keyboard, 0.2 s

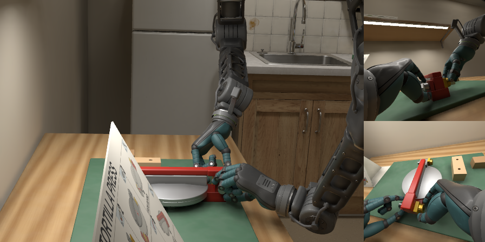R 97 446 1217, 28 71 -65, -95 32 -6, 19, tips 15 23 124, 15 70 125, 7 44 71, -10 41 64. L 107 448 1140, -67 48 56, 61 79 5, 18, tips 15 -23 124, 15 -68 125, 6 -43 70, -10 -41 64. Base. Camera 496, 1 25 97, 100 -4 0

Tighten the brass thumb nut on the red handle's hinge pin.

R> w1 k1 j10 x1 L> a1 i1 l10 x3
